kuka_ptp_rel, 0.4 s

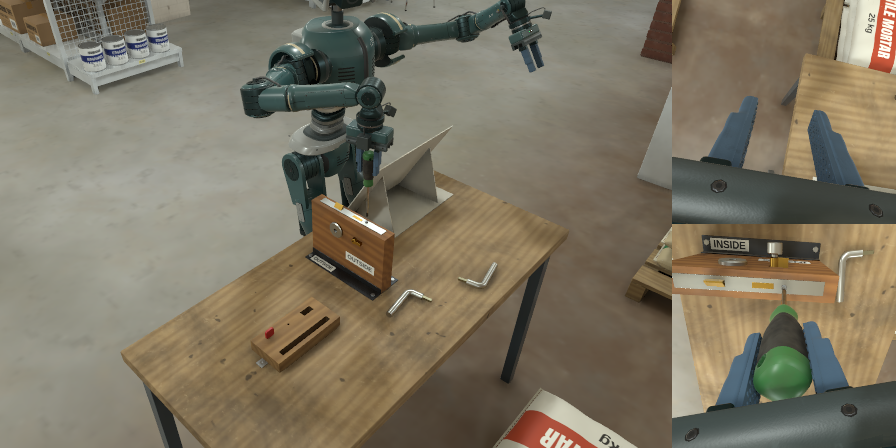R joints 110 59 -97 88 -80 100 -78, 484 -355 380, 0 0 -100, 96 30 0, 33. L joints 88 64 -57 97 -105 91 28, 544 380 466, 57 0 -82, 1 -100 0, 43. Torso joints 498. Base. Camera 1282 -1297 1131, -56 57 -60, 72 70 0

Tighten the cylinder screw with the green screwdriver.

R: PTP_REL {A1 -2.76, A2 -0.30, A3 3.30, A4 -0.46, A5 -1.69, A6 0.65, A7 -47.85}
R: GRIP(0.5)
